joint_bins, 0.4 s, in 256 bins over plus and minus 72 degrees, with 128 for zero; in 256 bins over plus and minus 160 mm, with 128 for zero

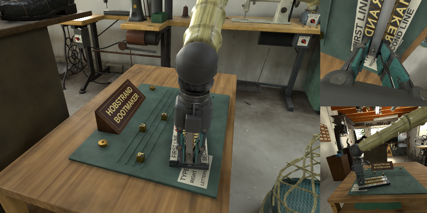R joints 105 -4 67 90 -74 -66 -9, 619 299 52, 0 1 -100, -99 -13 0, 27. Torso joints 499. Base. Camera 585 729 432, 22 -84 -50, -97 -25 0

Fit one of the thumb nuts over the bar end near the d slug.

130 129 129 128 130 127 127 61 128 128 128 128
